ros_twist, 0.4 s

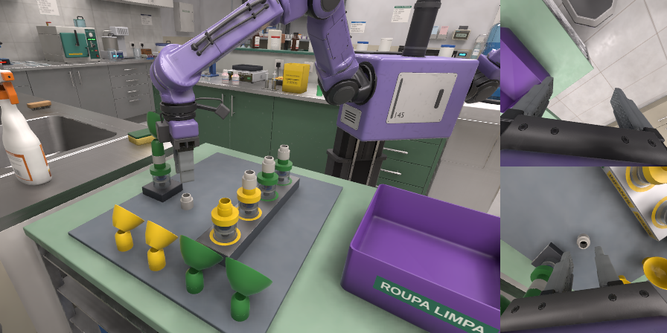R 276 -694 100, 0 1 -100, 97 25 0, 37. L 423 17 283, 0 0 -100, 0 100 0, 94. Base. Camera 810 -666 371, -88 19 -44, 20 98 4

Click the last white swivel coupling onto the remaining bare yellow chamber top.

right_twist: {linear: {x: 0.000, y: 0.000, z: -0.026}, angular: {x: 0.00, y: 0.00, z: 0.00}}
right_gripper: {position: 0.037}
left_twist: {linear: {x: 0.000, y: 0.000, z: 0.000}, angular: {x: 0.00, y: 0.00, z: 0.00}}
left_gripper: {position: 0.094}
cmd_vel: {linear: {x: 0.000, y: 0.000}, angular: {z: 0.000}}
